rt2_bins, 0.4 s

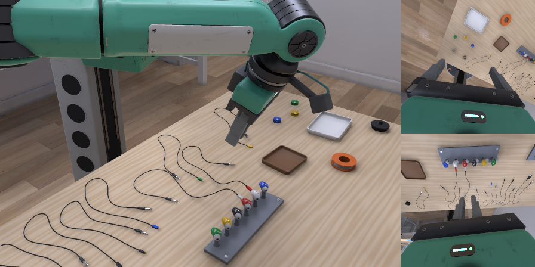R 456 -431 178, -35 10 -93, -21 -98 -2, 16. L 501 -12 337, 0 0 -100, 0 -100 0, 110. Camera 572 -994 525, -26 81 -52, 95 31 0

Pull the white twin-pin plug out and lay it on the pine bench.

0 144 126 71 132 161 110 217 128 128 128 128 128 128 0
